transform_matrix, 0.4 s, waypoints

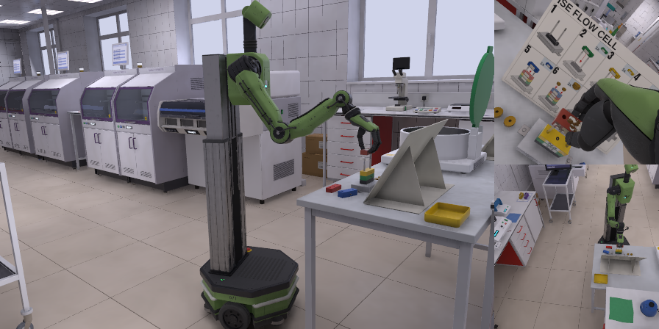R 621 -247 160, 0 0 -100, 96 -29 0, 23, tips 16 27 124, 21 65 125, 4 65 125, -12 63 122. Base. Camera 729 -1861 456, -35 91 -22, 94 35 -4
matrix: 0.288 0.958 0.000 0.621 0.958 -0.288 0.000 -0.247 0.000 0.000 -1.000 0.160; gripper: 0.023; thumb: 0.016 0.027 0.124; index: 0.021 0.065 0.125; middle: 0.004 0.065 0.125; ring: -0.012 0.063 0.122
base: 0.000 0.000 0.000

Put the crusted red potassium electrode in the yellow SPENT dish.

matrix: 0.268 0.955 0.126 0.588 0.963 -0.264 -0.043 -0.249 -0.008 0.133 -0.991 0.172; gripper: 0.008; thumb: 0.016 0.042 0.120; index: 0.021 0.055 0.123; middle: 0.004 0.060 0.123; ring: -0.013 0.060 0.121
